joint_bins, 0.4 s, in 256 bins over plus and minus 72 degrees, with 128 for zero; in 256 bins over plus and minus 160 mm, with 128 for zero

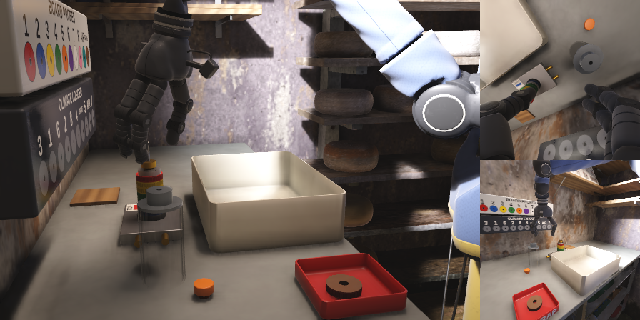R joints -11 141 7 108 -70 31 115, 627 -615 1076, 2 -24 -97, 99 14 -1, 88, tips 0 -56 177, 15 54 178, -15 54 178. Torso joints 498. Base. Camera 1162 -108 1222, -82 -52 -24, -53 85 -1

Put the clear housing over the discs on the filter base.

124 122 141 137 132 110 93 148 128 128 128 128 128 128 128 128 128 128 128 128 128
